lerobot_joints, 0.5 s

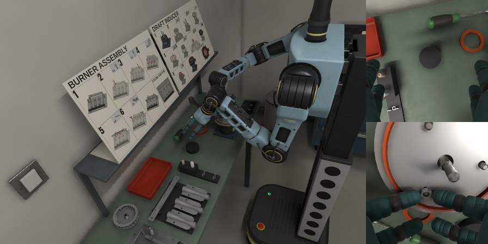R joints 57 20 -78 95 57 -89 -51, 436 -16 87, 7 4 -100, -53 85 0, 11, tips 19 -14 109, 19 14 109, -19 13 109, -19 -12 108. L joints 1 -6 -3 134 0 -107 78, 447 186 185, 48 -12 -87, -25 -97 0, 112, tips 19 66 131, 19 -66 131, -19 -66 131, -19 66 132. Torso joints 782. Base. Camera 49 920 876, 42 -66 -62, -89 -44 -13
{"right_j1.pos": 57.5, "right_j2.pos": 20.3, "right_j3.pos": -78.4, "right_j4.pos": 95.3, "right_j5.pos": 56.7, "right_j6.pos": -88.6, "right_j7.pos": -50.8, "right_grip.pos": 10, "right_thumb_x.pos": 18.6, "right_thumb_y.pos": -13.5, "right_thumb_z.pos": 109.0, "right_index_x.pos": 18.6, "right_index_y.pos": 13.5, "right_index_z.pos": 108.9, "right_middle_x.pos": -18.6, "right_middle_y.pos": 12.5, "right_middle_z.pos": 108.5, "right_ring_x.pos": -18.6, "right_ring_y.pos": -12.4, "right_ring_z.pos": 108.4, "left_j1.pos": 1.5, "left_j2.pos": -6.2, "left_j3.pos": -3.1, "left_j4.pos": 134.2, "left_j5.pos": 0.2, "left_j6.pos": -106.6, "left_j7.pos": 77.5, "left_grip.pos": 100, "left_thumb_x.pos": 18.5, "left_thumb_y.pos": 66.4, "left_thumb_z.pos": 131.4, "left_index_x.pos": 18.6, "left_index_y.pos": -66.0, "left_index_z.pos": 131.2, "left_middle_x.pos": -18.6, "left_middle_y.pos": -65.8, "left_middle_z.pos": 131.1, "left_ring_x.pos": -18.6, "left_ring_y.pos": 65.9, "left_ring_z.pos": 131.5, "t1.pos": 781.8, "forward.pos": 0.0, "left.pos": 0.0, "turn_left.pos": 0.0}

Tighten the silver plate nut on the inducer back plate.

{"right_j1.pos": 60.0, "right_j2.pos": 20.6, "right_j3.pos": -81.2, "right_j4.pos": 95.4, "right_j5.pos": 60.6, "right_j6.pos": -85.9, "right_j7.pos": -76.9, "right_grip.pos": 10, "right_thumb_x.pos": 18.6, "right_thumb_y.pos": -13.6, "right_thumb_z.pos": 109.0, "right_index_x.pos": 18.6, "right_index_y.pos": 14.1, "right_index_z.pos": 108.9, "right_middle_x.pos": -18.6, "right_middle_y.pos": 12.2, "right_middle_z.pos": 107.9, "right_ring_x.pos": -18.6, "right_ring_y.pos": -12.7, "right_ring_z.pos": 108.5, "left_j1.pos": 1.5, "left_j2.pos": -6.2, "left_j3.pos": -3.1, "left_j4.pos": 134.2, "left_j5.pos": 0.2, "left_j6.pos": -106.6, "left_j7.pos": 77.5, "left_grip.pos": 100, "left_thumb_x.pos": 18.5, "left_thumb_y.pos": 66.0, "left_thumb_z.pos": 131.2, "left_index_x.pos": 18.6, "left_index_y.pos": -66.4, "left_index_z.pos": 131.0, "left_middle_x.pos": -18.6, "left_middle_y.pos": -65.8, "left_middle_z.pos": 131.2, "left_ring_x.pos": -18.6, "left_ring_y.pos": 65.6, "left_ring_z.pos": 131.4, "t1.pos": 781.8, "forward.pos": 0.0, "left.pos": 0.0, "turn_left.pos": 0.0}
